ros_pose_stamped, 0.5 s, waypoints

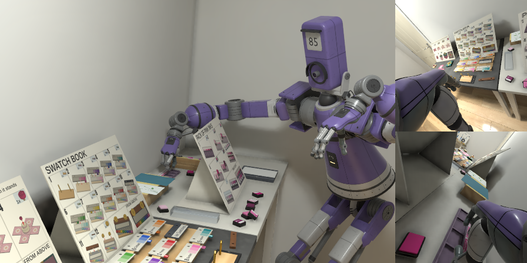R 556 -398 24, 0 0 -100, 71 71 0, 29, tips 16 16 107, 16 78 108, 6 44 74, -10 40 66. L 428 363 292, 0 0 -100, -100 0 0, 96, tips 15 12 123, 21 -106 124, 4 -106 125, -13 -107 122. Base. Camera 1490 1409 625, -49 -85 -21, -87 49 8
right_pose: {position: {x: 0.5557, y: -0.3982, z: 0.0245}, orientation: {x: -0.383, y: -0.924, z: 0.000, w: 0.001}}
right_gripper: {position: 0.0292}
right_thumb: {thumb_x: 0.0158, thumb_y: 0.0163, thumb_z: 0.1072}
right_index: {index_x: 0.0160, index_y: 0.0775, index_z: 0.1078}
right_middle: {middle_x: 0.0064, middle_y: 0.0436, middle_z: 0.0741}
right_ring: {ring_x: -0.0099, ring_y: 0.0404, ring_z: 0.0660}
left_pose: {position: {x: 0.4276, y: 0.3630, z: 0.2924}, orientation: {x: -0.707, y: 0.707, z: 0.000, w: 0.000}}
left_gripper: {position: 0.0960}
left_thumb: {thumb_x: 0.0151, thumb_y: 0.0120, thumb_z: 0.1231}
left_index: {index_x: 0.0211, index_y: -0.1057, index_z: 0.1242}
left_middle: {middle_x: 0.0040, middle_y: -0.1062, middle_z: 0.1253}
left_ring: {ring_x: -0.0125, ring_y: -0.1069, ring_z: 0.1215}
base: {forward: 0.0000, left: 0.0000, turn_left: 0.000}

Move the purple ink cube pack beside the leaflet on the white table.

right_pose: {position: {x: 0.5557, y: -0.3982, z: 0.0008}, orientation: {x: -0.383, y: -0.924, z: 0.000, w: 0.001}}
right_gripper: {position: 0.0295}
right_thumb: {thumb_x: 0.0157, thumb_y: 0.0161, thumb_z: 0.1072}
right_index: {index_x: 0.0157, index_y: 0.0778, index_z: 0.1080}
right_middle: {middle_x: 0.0064, middle_y: 0.0436, middle_z: 0.0742}
right_ring: {ring_x: -0.0099, ring_y: 0.0404, ring_z: 0.0663}
left_pose: {position: {x: 0.4276, y: 0.3631, z: 0.2925}, orientation: {x: -0.707, y: 0.707, z: 0.000, w: 0.000}}
